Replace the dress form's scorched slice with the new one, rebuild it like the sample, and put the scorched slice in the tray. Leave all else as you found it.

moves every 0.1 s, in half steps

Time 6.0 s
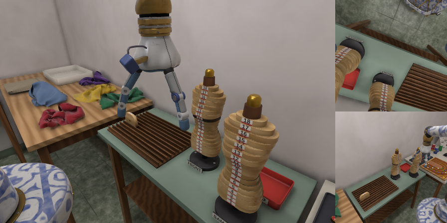C526 R493545344500600499444501583142t500418647i571541647m429541647e416464323

hold
R500494500
R500480500e500482500
R500464500e500464500
R500454500e500454500
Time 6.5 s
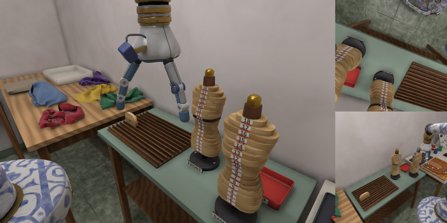C526 R493539344501600499444501583142t500418647i571541647m429541647e416461323

R500458500e500456500
R500468500e502462501
R500486500
hold
hold
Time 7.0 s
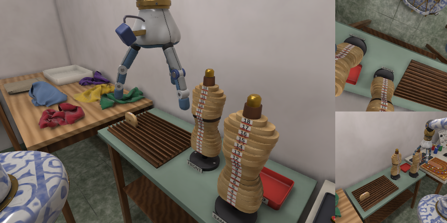C526 R493534344500600499444501583142t500418647i571541647m429541647e416454323

hold
hold
R501494511500516500500t500503500i498499500m502499500
R502490523500530500500t500508500i493496500m507496500
R504488530500536500500t500512500i490494500m510494500
R504488530500538500500t500511500i491495500m509495500
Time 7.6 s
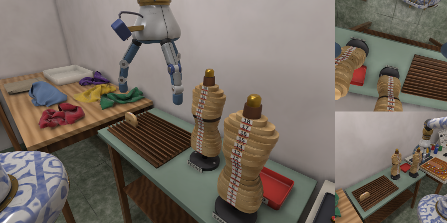C526 R493532348500600499459501591132t500426647i564537647m436537647e417454324

R504488530500538500500t500508500i491495500m509495500
R502490530500536500500t500506500i491495500m509495500
R504490530500536500500t500505500i491495500m509495500
R504490530502536501500t500505500i491495500m509495500
R504490530502538501500t500506500i491495500m509495500
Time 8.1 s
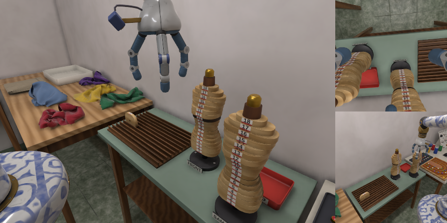C526 R494530356501600499492501600105t500437647i551530647m449530647e419455327

R502490530500538500500t500507500i491495500m509495500
R502490530500538500500t500508500i490494500m510494500
R504492530500536500500t500508500i490494500m510494500
R504494530499536502500t500508500i490494500m510494500
R504494530500536500500t500508500i491495500m509495500
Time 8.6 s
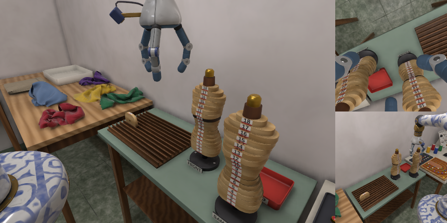C526 R495527364500600499526501597076t500448647i537522647m463522647e422456331

R504494530502538501500t500509500i495497500m505497500
R503494528502538501500t500512500i496498500m504498500
R505494528500536500500t500501499i498498499m503499499
R504494530500536500500t500510497i485491495m515491495
R503496532500536500500t500503500i499500500m500499500
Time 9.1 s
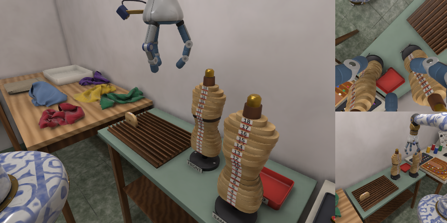C526 R496526372500600499556501583056t500459646i529517646m471517646e424458335

R502496530500538500500t500507499i494497498m506496498
R502496530500538500500t500501501i507504502m493504502
R504496530500538500500
R504498530500536500500
R504498530502536501500
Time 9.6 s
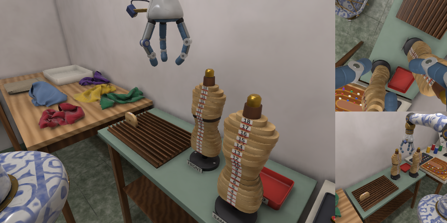C526 R497525380500600499581501558054t500464646i530517646m470517646e427460340

R502498530502536501500
R503500528500536500500
R505498528500538500500
R505498528500536500500
R501500519500522500500
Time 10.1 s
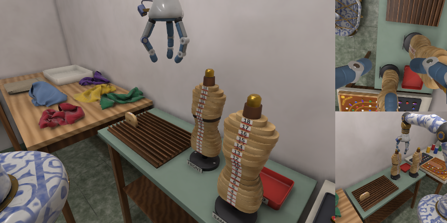C526 R498525388499600500596501528055t500464646i531518647m469518647e429463345

R500500506
hold
hold
hold
B505495503
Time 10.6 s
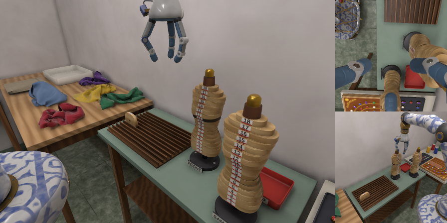C526 R498525389499600500597501525055t500464646i531518647m469518647e429463345

B513487508
B523478515
R504502499500500500500 B530471520
B536465523
B539463525
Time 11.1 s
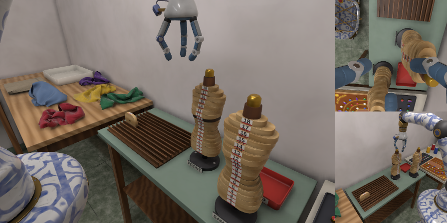C526 R510525392500600500595500530055t500464646i531518647m469518647e443463345

R503500499 B540463525
B537466523
B532469520
B524476516
B515485510
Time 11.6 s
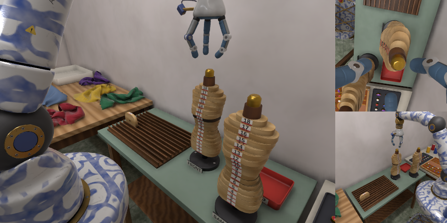C526 R528525398500600500593500538055t500464646i531518647m469518647e465463346

hold
hold
hold
hold
hold
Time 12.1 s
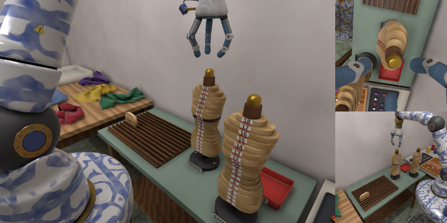C526 R529525399500600500592500538055t500464646i531518647m469518647e467463346

hold
R500502500500502500500i499500500m501500500
R503518499500514500500t500504500i496498500m504498500
R506536501500526500500
R508546501500532500500t500504500i496497500m504497500
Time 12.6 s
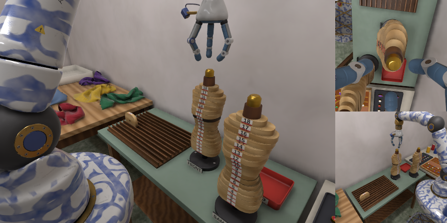C526 R529529399500600500596500530050t500467646i528517647m472516647e467463347

R506548501500530500500t500500501i499499500m501499500
R504546502500522500500t500507498i490494497m510494497
R502540501500512500500t500502500i498499500m502499500
R502526501t500507500i494497500m506497500
R500510500t500509501i493496501m507496501
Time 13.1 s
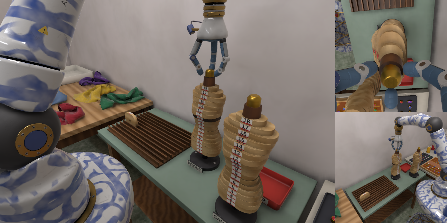C526 R531539399500600500599501513038t500471646i523513646m477513646e468465349

R500502500t500511501i495497501m503498501
R501502498t500505500i496498500m504498500
Rt500501499i498499499m503499499
R500502500t500508496i490494495m512494495
Rt500510496i488493494m512493494
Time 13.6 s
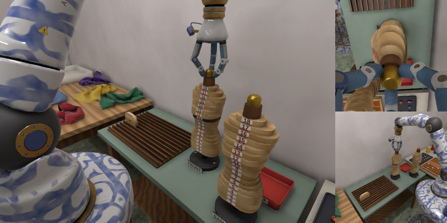C526 R531540399500600500599500513024t500480646i517510646m483510646e468465349

R500500500t500513494i485491491m516491491
Rt500515493i481489489m519489489
Rt500516492i481489488m520488488
hold
R500498500501488498500
R500498500501476498500
R500498500500470500500
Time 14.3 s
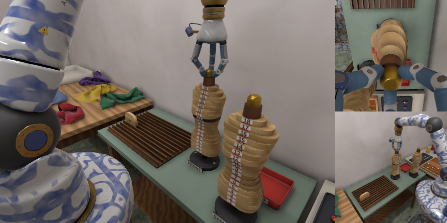C526 R530540399500600500598500522021t500481646i515510645m483508646e467465349

R500498500500470500500t500516492i480486488m522490487
R500498500502470501500t500519490i479484485m526489484
R500498500502470501500t500521488i477482482m529488481
R501498498500468500500t500522488i477480482m531488480
R501498498500464500500i479479482
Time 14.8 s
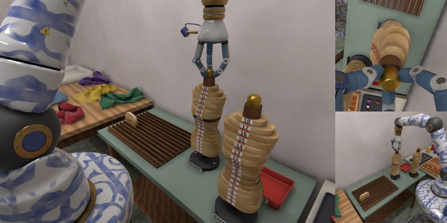C526 R530541399500600500588500547020t500481646i512512645m482506645e469465348

R501498498500460500500i480478483m531490481
R501498498501460498500t500521488i482477483m531491481
R501498498501472498500
Ri483476484m531493482
hold
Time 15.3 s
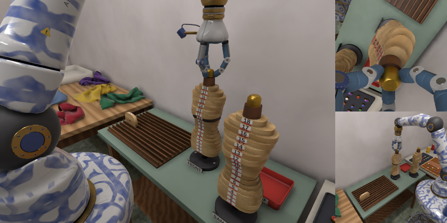C526 R530541399500600500573500568020t500481646i512512645m483506645e469464347

Ri482476483m531492481
hold
Rm526488482
R497498501i476480481m523486484
R495496502m520485484
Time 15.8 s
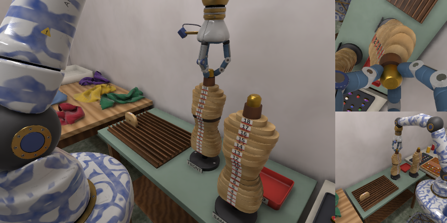C526 R531540399500600500573500568020t500481646i518507646m489511645e469464347

hold
Ri474482481m520484485
hold
Rm520483484
R496498500500478500500t500519490i478483484m517485487
R496498500500440500500t500517492i480484486m515486489
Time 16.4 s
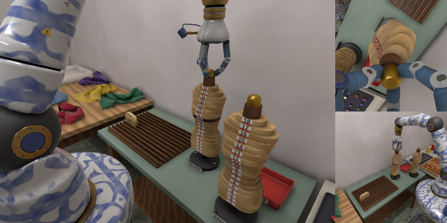C526 R531540399500600500569500573020t500481646i517508646m488510645e469464347

R496496500500412500500t500515492i482485487m513487490
R496496500500400500500t500514493i483485488m513487491
R496498498500396500500i484485489m512488491
R496496498502396501500i485485489
R497496497502398501500t500516492i484485489m514488491
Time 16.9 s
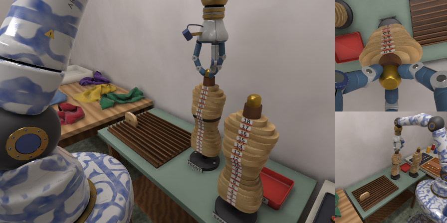C526 R531540400500600500490500599020t500480646i516508645m486509645e472464344

R497498497500398500500
R497496497501398498500t500517492
R499496497500398500500
R500496496500398500500t500516492
R502498496500398500500
